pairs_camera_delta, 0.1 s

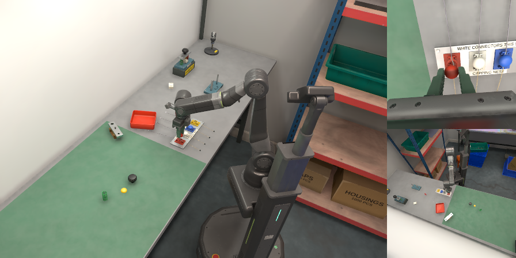R -69 24 1733, -9 75 66, 45 -56 70, 26. Base. Camera 1228, 8 -75 -66

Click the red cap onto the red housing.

position x=+0 y=+9 z=+11 rotation rx=+0.3 ry=+0.0 rz=+0.1 grip=-26 | base forward=+0 left=+0 turn_left=+0.0
